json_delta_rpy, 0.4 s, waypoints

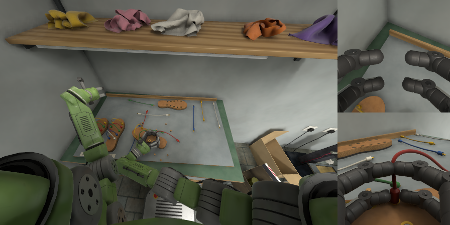R 446 105 69, 79 -61 -4, -61 -79 0, 0, tips 19 -6 132, 18 6 133, -18 14 131, -18 -12 131. L 595 488 261, 74 35 -58, 43 -90 0, 22, tips 18 19 130, 18 -19 130, -18 -19 131, -18 18 130. Base. Camera 107 8 726, 62 4 -78, 6 -100 0

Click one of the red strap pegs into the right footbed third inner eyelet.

{"right": {"position": {"x": -0.2, "y": -0.2, "z": -0.7}, "rotation": {"roll": -0.5, "pitch": 0.0, "yaw": 0.1}, "thumb": {"thumb_x": 0.0, "thumb_y": 21.4, "thumb_z": -19.7}, "index": {"index_x": 0.0, "index_y": -32.3, "index_z": -32.3}, "middle": {"middle_x": 0.0, "middle_y": -29.6, "middle_z": -24.2}, "ring": {"ring_x": 0.0, "ring_y": 29.4, "ring_z": -25.2}}, "left": {"position": {"x": 0.1, "y": -0.1, "z": -0.1}, "grip": 0.18, "thumb": {"thumb_x": 0.0, "thumb_y": -0.1, "thumb_z": 0.0}, "index": {"index_x": 0.0, "index_y": -0.3, "index_z": -0.2}, "middle": {"middle_x": 0.0, "middle_y": -0.1, "middle_z": -0.1}, "ring": {"ring_x": 0.0, "ring_y": 0.5, "ring_z": 0.0}}, "base": {"forward": 0.0, "left": 0.1, "turn_left": 0.0}}
